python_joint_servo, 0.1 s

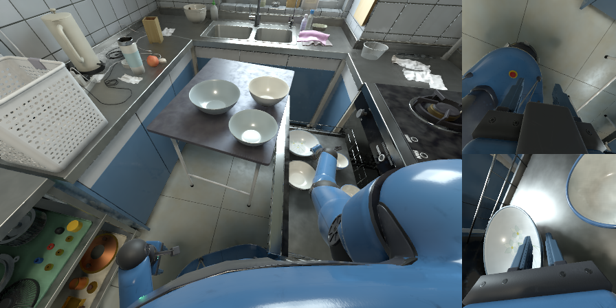R joints 46 34 40 20 -34 -163, 577 -677 60, 59 -34 -73, -81 -34 -48, 29. L joints 3 -34 139 0 -104 73, 230 222 127, 2 0 -100, 97 -26 2, 60. Torso joints 375. Base. Head -15 53. Camera 102 -19 878, 58 -16 -80, -26 -97 0
right.servo_j([0.810, 0.600, 0.699, 0.341, -0.600, -2.846])
right.gripper.move(0.029)
left.servo_j([0.045, -0.588, 2.426, 0.002, -1.819, 1.268])
left.gripper.move(0.060)
torso.move(0.375)
base.move(0.000, 0.000, 0.000)
head.move(-0.261, 0.925)

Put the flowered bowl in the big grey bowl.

right.servo_j([0.811, 0.597, 0.704, 0.340, -0.602, -2.845])
right.gripper.move(0.000)
